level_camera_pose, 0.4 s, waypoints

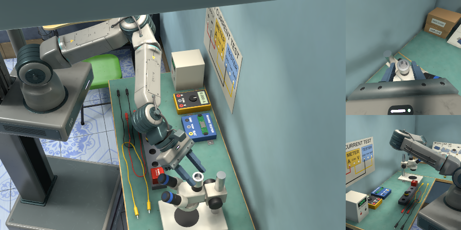R 75 1000 635, 63 64 -43, -56 0 -83, 44. Camera 2056, 1 75 66, 100 -1 0
R519750409563564457444500417044

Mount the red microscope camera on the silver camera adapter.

R513747415559565451436500423044
